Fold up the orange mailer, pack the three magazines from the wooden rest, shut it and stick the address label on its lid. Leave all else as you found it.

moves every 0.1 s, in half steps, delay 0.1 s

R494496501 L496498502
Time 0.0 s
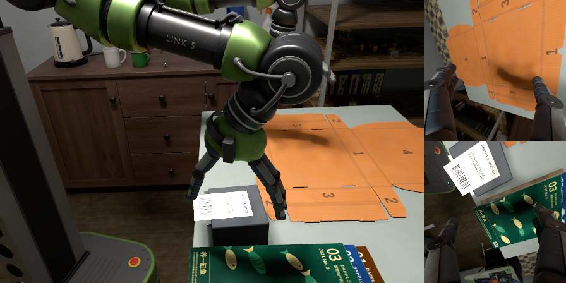C530 R507587352500600500596500472126t500425646i512574647m488574647e445501369 L557580451546588487416548525126t500575645i512426647m488426647e462518478

B501504506
B505513520
B510525538
B513535553
B515541562
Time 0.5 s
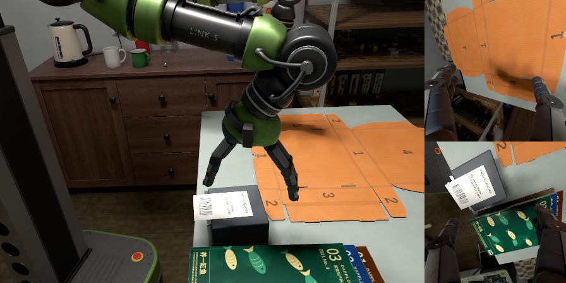C530 R520587372500600501598500481126t500425646i512574647m488574647e459501385 L560580475547588492414548517126t500575645i512426647m488426647e465517495

L503502512 B515542564
B514538558
B511530545
B506517527
hold
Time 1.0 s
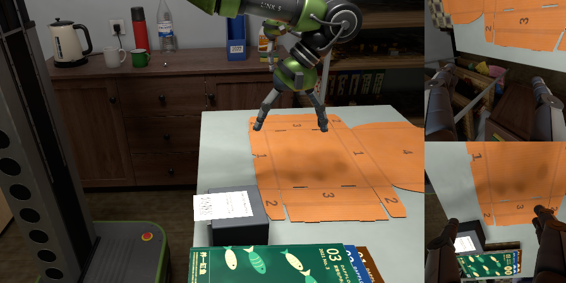C530 R543587419499600499600501499126t500425646i512574647m488574647e478502417 L564581528548588499412548500126t500575645i512426647m488426647e465518527

hold
hold
hold
hold
R497496512
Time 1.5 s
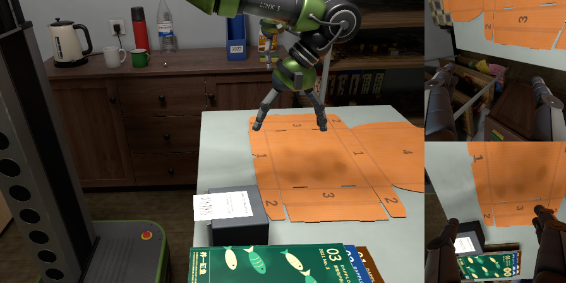C530 R542588416500600500600500499126t500425646i512574647m488574647e479501417 L563580525548588500412548501126t500575645i512426647m488426647e465517527

hold
hold
hold
hold
hold
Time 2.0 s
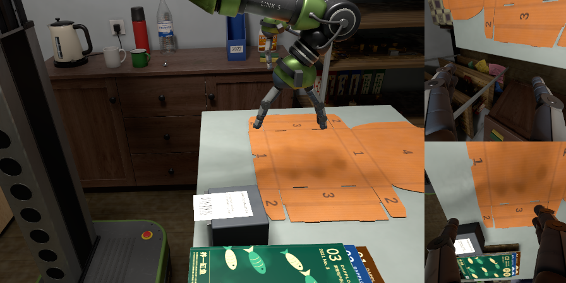C530 R542587418500600500600500499126t500425646i512574647m488574647e478501417 L563580527548588500412548501126t500575645i512426647m488426647e465518527

hold
hold
R483532526500498487500t500502500i500498500m500498500 L496496482496484502500
R468566546501498473500t500504502i500497501m500497501 L495490460490470502500
R446580563502496462500t500505500i500496500m500496500 L493488443486458504500
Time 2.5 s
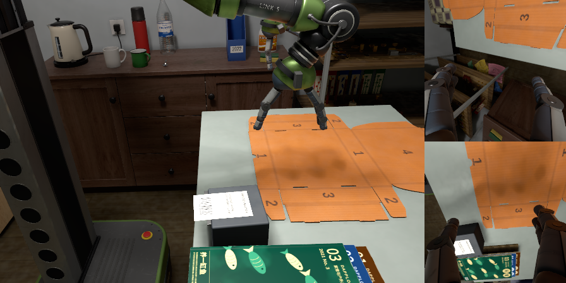C530 R542590419503600500600497500126t500426646i512573647m488573647e478502417 L563580525547588501412547497126t500575645i512426647m488426647e465518527

R429564564502496457500t500507503i500495502m500495502 L493486439486456504500
R415542564502496457500t500500499i500498500m500498500 L493488439486456504500
R396516566502496457500t500502499i500497499m500497499 L493488439486454504500
R379492568502496457500t500500498 L495488438485452505500
R361468567503496459500t500502499i500498499m500498499 L495488434483448506500
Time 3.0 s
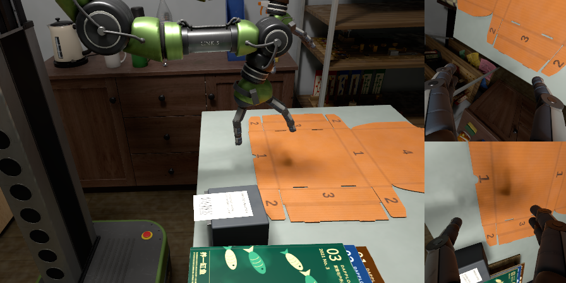C530 R528601432530595501595470502118t500431646i512567647m488567647e446531422 L562578513544590507416543466126t500575645i512426647m488426647e466517523

R350448566503496459500t500503499i500496499m500496499 L496486429483446506500
R344434564502496462500t500504500i500495500m500495500 L494486426483444506500
R343424560502496462500t500504500i500495500m500495500 L494484426483442506500
R344418558503496463500t500505500i500495500m500495500 L494486426483442506500
R343416556504496465500i500495500m500495500 L496486425483442506500
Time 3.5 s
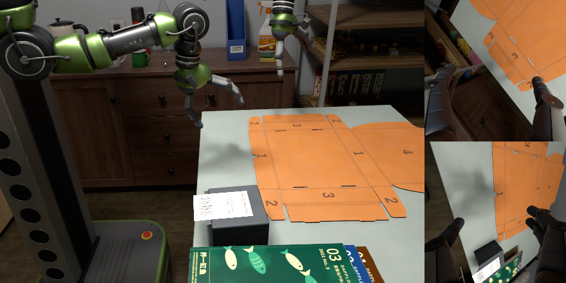C530 R496588446557582503582443504106t500437646i512561647m488561647e397542416 L562575498536593512437533430126t500575645i512426647m488426647e467515517

R344414558502496466500t500504500i500495500m500495500 L496486425483444506500
R346414557502496466500t500507500i500494500m500494500 L496486425483444506500
R352416556503496468500t500511500i500488500m500488500 L496486429482446504500
R359422553503496470500t500511500i500488500m500488500 L495488434482448504500
R386436545503498474500t500511500i500488500m500488500 L496488435482450504500
